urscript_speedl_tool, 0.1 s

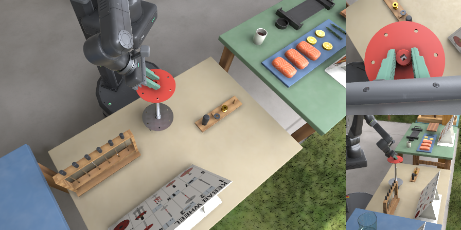R -37 660 455, 62 78 7, 11 0 -99, 25. Base. Camera 1000, 3 89 45, 100 -3 0

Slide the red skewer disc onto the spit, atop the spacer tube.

speedl(in_tool([0.000, 0.000, 0.000, 0.00, 0.00, 0.00]), a=5)
rq_move(254)
set_base([0.000, 0.000, 0.00])
